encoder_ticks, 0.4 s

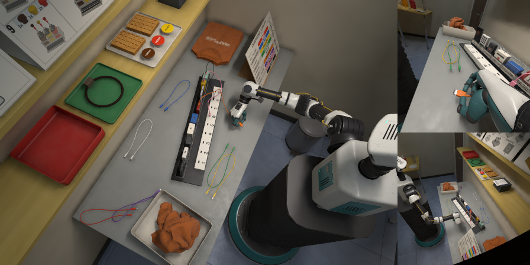R joints 7 48 75 94 -84 -56, 356 -401 44, -25 32 -91, 67 74 7, 4, tips 17 33 106, 19 59 108, 7 45 63, -10 43 56, -22 42 51. Torso joints 441. Base. Camera 488 352 1352, 7 -45 -89, -98 -18 2
2122,2589,2904,3115,1094,1412,4,17,33,106,19,59,108,7,45,63,-10,43,56,-22,42,51,441,0,0,2048

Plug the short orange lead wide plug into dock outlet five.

2122,2683,3004,3252,1059,1195,0,17,41,102,20,49,102,7,45,63,-11,43,56,-22,42,51,441,0,0,2048
